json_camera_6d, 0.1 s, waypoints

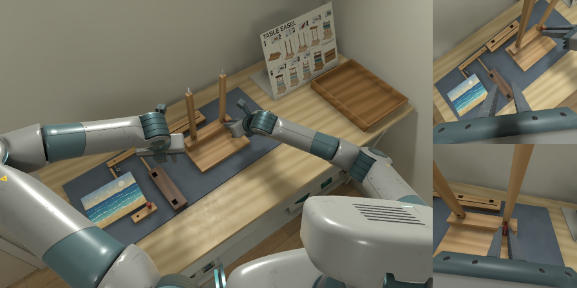R 50 -78 1226, -40 -5 91, 80 -50 33, 14. L -156 48 982, -2 31 95, 100 -8 5, 35. Base. Camera 1061, -1 -57 -82
{"right": {"position": [0.050, -0.078, 1.226], "rotation": [-0.436, -0.867, -0.240, 0.804, -0.496, 0.328], "gripper": 0.014}, "left": {"position": [-0.156, 0.048, 0.982], "rotation": [-0.089, -0.947, 0.309, 0.996, -0.078, 0.050], "gripper": 0.035}, "base": [0.000, 0.000, 0.000]}

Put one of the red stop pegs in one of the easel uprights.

{"right": {"position": [0.045, -0.084, 1.231], "rotation": [-0.436, -0.867, -0.240, 0.805, -0.495, 0.328], "gripper": 0.000}, "left": {"position": [-0.156, 0.048, 0.982], "rotation": [-0.092, -0.947, 0.307, 0.995, -0.079, 0.054], "gripper": 0.035}, "base": [0.000, 0.000, 0.000]}
